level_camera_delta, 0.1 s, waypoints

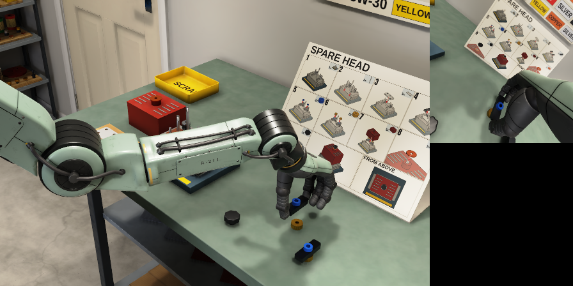R 174 718 910, -1 100 0, 72 1 69, 60, tips 20 15 148, 27 96 150, 5 92 150, -16 89 146. Base. Camera 785, 0 53 85, 100 0 0

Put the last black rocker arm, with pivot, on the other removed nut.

R504536496500500499483t501513499i499491499m500499500r500500500
